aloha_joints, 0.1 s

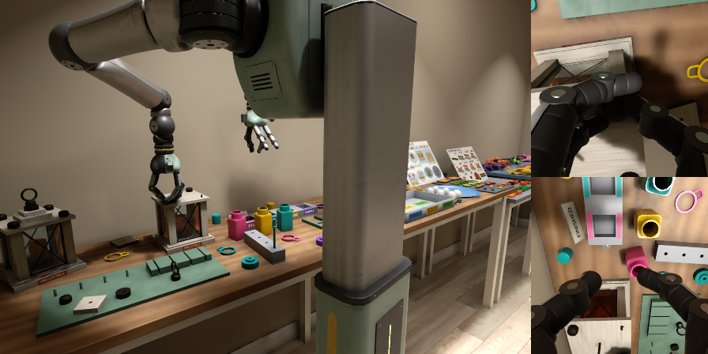R joints 114 39 -119 115 -70 11 -13, 478 -198 324, -1 0 -100, -100 7 1, 29, tips 0 -24 145, 23 102 129, 0 23 146, -23 101 131. L joints 88 31 -110 98 -69 -4 48, 510 155 186, 0 0 -100, 32 95 1, 16, tips 0 13 142, 23 7 139, 0 -20 147, -23 -15 146. Torso joints 923. Base. Camera -416 543 426, 74 -65 -18, -66 -75 -2
[1.544, 0.533, -1.923, 1.705, -1.212, -0.078, 0.834, 0.13, 0.000, 0.013, 0.142, 0.023, 0.007, 0.139, 0.000, -0.020, 0.147, -0.023, -0.015, 0.146, 1.990, 0.681, -2.074, 2.013, -1.228, 0.198, -0.221, 0.23, 0.000, -0.024, 0.145, 0.023, 0.102, 0.129, 0.000, 0.023, 0.146, -0.023, 0.101, 0.131, 0.923, 0.000, 0.000, 0.000]

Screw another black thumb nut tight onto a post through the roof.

[1.541, 0.529, -1.925, 1.699, -1.208, -0.077, 0.826, 0.20, 0.000, 0.021, 0.143, 0.023, -0.006, 0.143, 0.000, -0.026, 0.147, -0.023, -0.023, 0.146, 1.990, 0.682, -2.074, 2.011, -1.228, 0.199, -0.223, 0.24, 0.000, -0.025, 0.145, 0.023, 0.102, 0.130, 0.000, 0.022, 0.146, -0.023, 0.104, 0.128, 0.923, 0.000, 0.000, 0.000]
